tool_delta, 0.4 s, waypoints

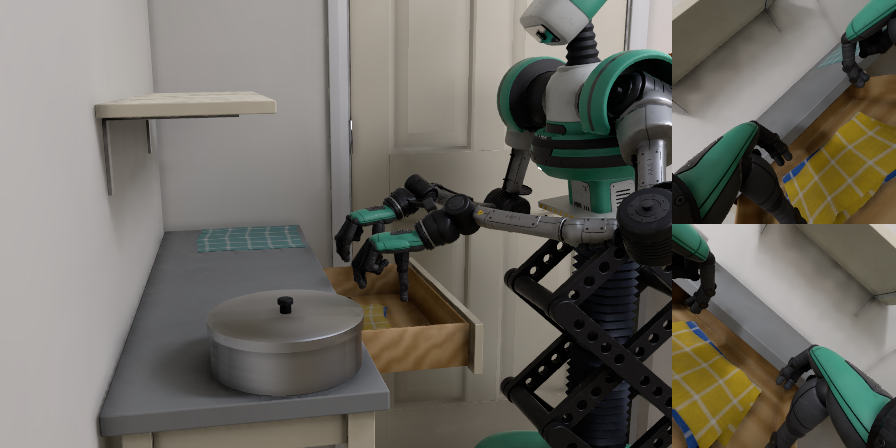R 28 391 1487, -38 91 -13, -86 -40 -30, 67, tips 6 -22 118, 21 60 126, 4 60 125, -10 42 60, -22 41 54. L 59 391 1290, -39 92 4, 91 39 -12, 67, tips 10 22 118, 21 -60 125, 4 -60 126, -10 -40 66, -21 -39 60. Base. Camera 1211, 0 21 98, 100 2 0

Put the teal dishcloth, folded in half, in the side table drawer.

R367531463496489522499t500499500i500500500m500499500r500500499l500500500 L619412488505507516499t500501500i500501500m500500500r500500500l500500500 B500500500
